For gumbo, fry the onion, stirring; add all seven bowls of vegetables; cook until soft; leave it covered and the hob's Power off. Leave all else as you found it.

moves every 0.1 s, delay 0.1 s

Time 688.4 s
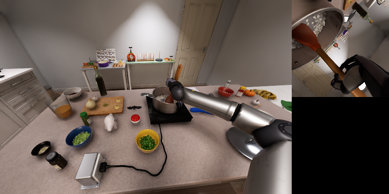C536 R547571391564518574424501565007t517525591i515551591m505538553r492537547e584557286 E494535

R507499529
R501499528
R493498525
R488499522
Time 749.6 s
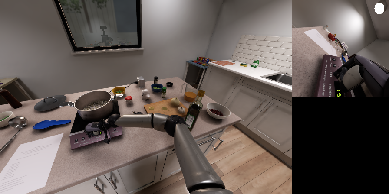C536 R419626330456590501410456500000t518537568i515539604m505537562r492534556e530584316 E481535

Ri500503501
R499499499
R499502501i500501500
R498505502i500499500
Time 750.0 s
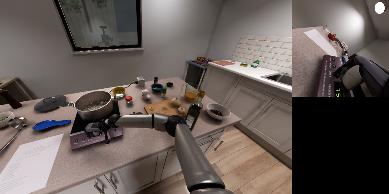C536 R420626330457590501410457501000t518537568i515541605m505537562r492534556e531584315 E481535

R498507503
R499507502i499501500
R499506502i500499500
R500501500i500498499
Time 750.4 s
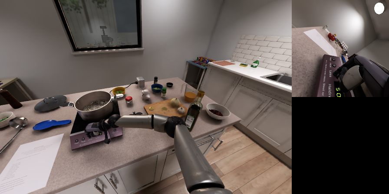C536 R419627331456590501410456500000t518537568i514541605m505537562r492534556e530586316 E481535

R501495497i500498500
R503483490
R505472485
R506468483
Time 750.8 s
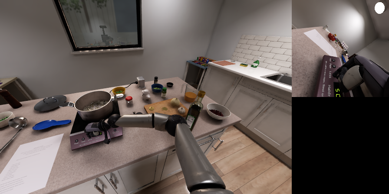C536 R420624329457590500410457501000t518537568i515539604m505537562r492534556e531583315 E481535

R505473485
R503483490
hold
hold
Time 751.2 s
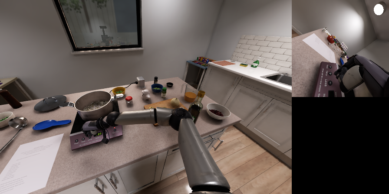C536 R422617325457590501410457501000t518537568i515538604m505537562r492534556e533574315 E481535

hold
hold
Ri500502501
Rt500501506i499509502m500500503r500500501
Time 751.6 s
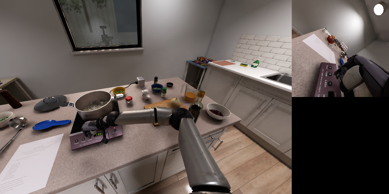C536 R422616325457590500410457501000t518537568i515538604m505537562r492534556e534573315 E481535

Rt498494523i498525504m499502517r500499511
Rt496474536i500537503m498519536r499506532
Rt495455529i502542498m498546538r498537545
Rt496458515i502529496m499546526r498552536
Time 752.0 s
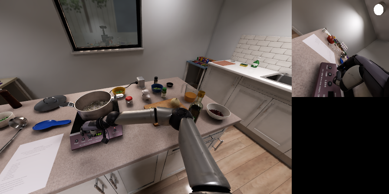C536 R422616325457590500410457501017t515526597i513567608m504543589r491533576e534573315 E481535

Ri504515497m500536509r499546516
Rt500489498i503506498m500517500r500528501
Rt500496499r500513498
hold
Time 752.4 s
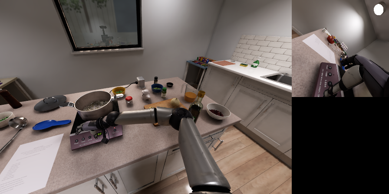C536 R422616325457590500410457501080t513491604i518588604m503587605r490586603e534573315 E481535

Ri500501500
hold
R501499499500501500500t500504501i500493501m500495500r500496500
R506495499500502500500t500512501i500485501m500487500r500488500
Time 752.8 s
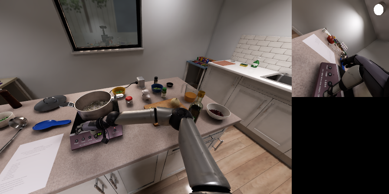C536 R422616325457590500410457501080t512489603i518590604m503589605r489590602e534573315 E481535

R515490498500503500500t500511501m500487500r500488500
R530482498501505500500t500513500i500488500m500487500r500488500e528470494
R544473497501508500500t500512500i500488500m500488500r500488500e539458488
R556466497501510500500t500512500i500487500m500488500r500488500e551450480
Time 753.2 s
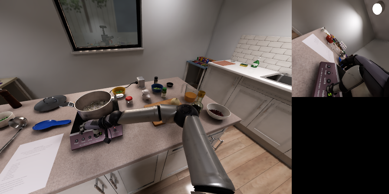C536 R426614325457590502410457503061t513501604i518574605m503576605r489577602e537569315 E481535

R562462496501511500500t500513500i500490500m500489500r500488500e558454474
R565461496500512500500t501511499i500495499m500498500r500493500
R566461495500512500500t500501500i500498500m500498500r500498500
R566461496500512500500t500502500m500497500r500497500
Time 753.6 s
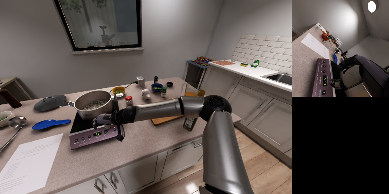C536 R446601325457590509411456514033t513517604i518561605m503564605r489563602e554554308 E481535

R566461496501512500500t501514497i500491499m500494499r500498500
R566461496501512500500t500502500i500499500m500498500
R565461496501512499500t501512498i500493499m500497500
R565461496500512499500t499494502i500504501m500501501
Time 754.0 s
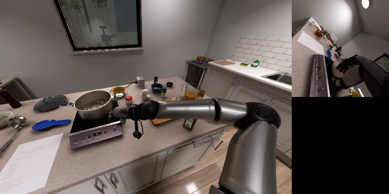C536 R464590325458589514414455524021t513524603i518556605m503560604r490561602e575552297 E481535

R565461496500512499500t499495501
R566462497500511499500t499493501
R566462497501511499500
R567465498501512499500i500501500
